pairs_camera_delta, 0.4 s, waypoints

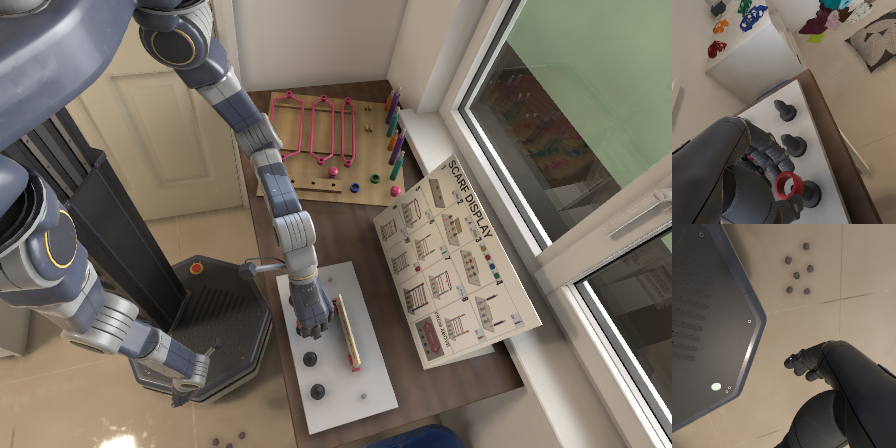R -465 433 1075, -83 0 56, 31 84 45, 96, tips 15 -12 123, 21 106 124, 4 106 125, -13 107 122, -28 104 102. L -75 214 835, -15 50 85, -42 -81 40, 22, tips 15 -28 124, 21 -65 125, 3 -65 125, -12 -60 122, -27 -61 109. Base. Camera 1656, 12 -51 -85

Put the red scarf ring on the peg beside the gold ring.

R: position x=+0 y=+0 z=+0 rotation rx=-0.1 ry=+0.0 rz=+0.0 thumb thumb_x=+0 thumb_y=+0 thumb_z=+0 | L: position x=+1 y=+7 z=+11 rotation rx=-0.2 ry=+0.9 rz=-0.6 grip=-14 thumb thumb_x=+1 thumb_y=-10 thumb_z=-2 index index_x=+0 index_y=+6 index_z=-2 middle middle_x=+0 middle_y=+4 middle_z=-1 ring ring_x=+0 ring_y=-1 ring_z=+0 little little_x=+0 little_y=-1 little_z=+0 | base forward=+0 left=+0 turn_left=+0.0
